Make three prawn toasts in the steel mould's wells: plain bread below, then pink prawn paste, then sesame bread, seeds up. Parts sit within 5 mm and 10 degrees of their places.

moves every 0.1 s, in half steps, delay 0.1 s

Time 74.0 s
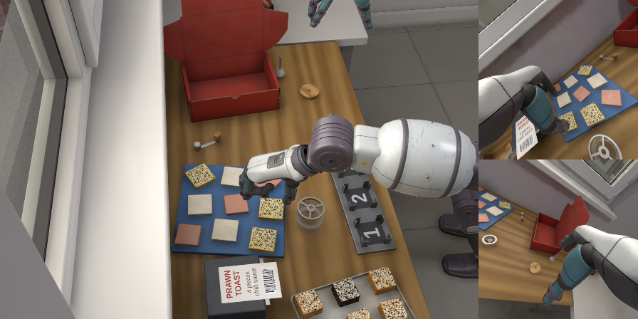C550 R564735565500600500401500514119t521486652i530630654m506630655e621711669 L508762438498600501599502488045t522487653i521397655m508446593e647716424

L409578493
L419570493
L434560494
L454542497
L474526498
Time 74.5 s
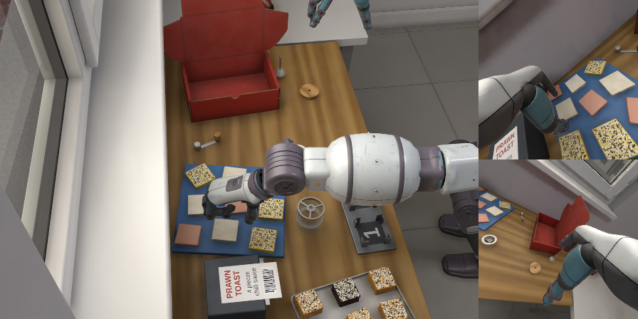C550 R563735565500600500401500514119t521486652i530630654m506630655e621711669 L489778437498600500599502489045t522487653i521397655m508446593e629723435

L488512499
L497506498
L500504500
hold
hold
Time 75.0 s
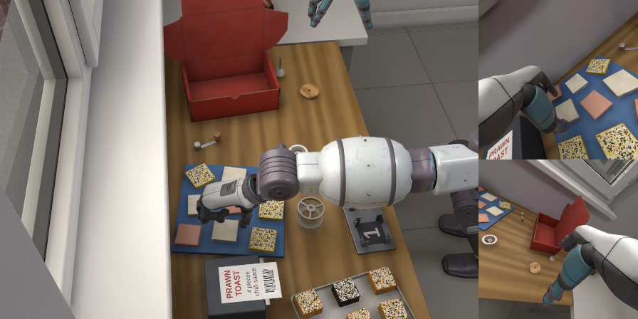C550 R564735565500600500401500514119t521486652i530630654m506630655e621711669 L487780437497600500599503489045t522487653i521397655m508446593e627724436

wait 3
L503508500
L507516501
L508522499
L506520499
L502522501
